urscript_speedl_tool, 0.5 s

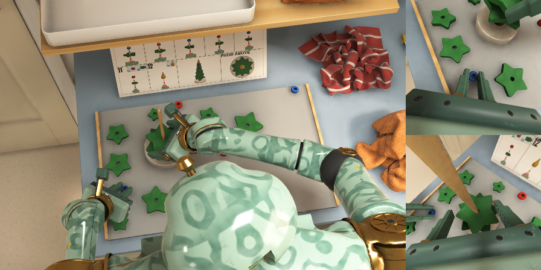R -97 1241 528, -57 76 29, 46 0 89, 86. L -196 1305 416, 29 76 58, 89 0 -45, 18. Base. Camera 1333, 0 92 40, 100 0 0

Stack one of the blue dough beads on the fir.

speedl(in_tool([-0.012, 0.018, -0.070, -0.06, 0.00, 0.06]), a=5) # right
rq_move(55) # right
speedl(in_tool([0.065, 0.002, -0.058, -0.02, 0.00, 0.02]), a=5) # left
rq_move(217) # left
set_base([0.000, 0.000, 0.000])
